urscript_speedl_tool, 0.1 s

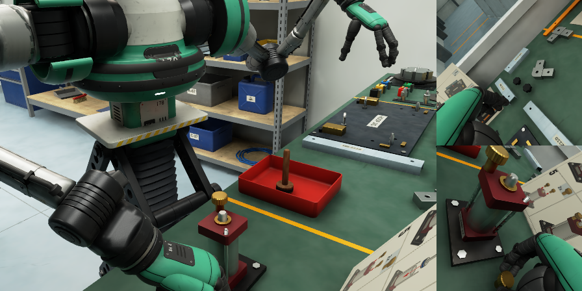R -41 407 363, 0 100 0, 98 0 18, 19, tips 15 30 124, 24 63 126, 6 64 125, -10 41 64, -21 39 58. L 363 177 934, 1 100 0, -66 1 75, 96, tips 15 12 123, 21 -106 124, 4 -106 125, -12 -107 122, -28 -104 102. Base. Camera 435, -1 40 92, 100 2 0

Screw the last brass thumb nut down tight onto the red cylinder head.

speedl(in_tool([-0.001, -0.001, -0.017, 0.00, 0.00, 0.00]), a=5) # right
rq_move(246) # right
set_thumb([0.000, 0.000, 0.000]) # right
set_index([0.000, 0.000, 0.000]) # right
set_middle([0.000, 0.000, 0.000]) # right
set_ring([0.000, 0.000, -0.018]) # right
set_little([0.000, 0.000, 0.000]) # right
speedl(in_tool([0.000, 0.000, 0.000, 0.00, 0.00, 0.00]), a=5) # left
rq_move(0) # left
set_thumb([0.000, 0.000, 0.000]) # left
set_index([0.000, 0.000, 0.000]) # left
set_middle([0.000, 0.000, 0.000]) # left
set_ring([0.000, 0.000, 0.000]) # left
set_little([0.000, 0.000, 0.000]) # left
set_base([0.000, 0.000, 0.00])
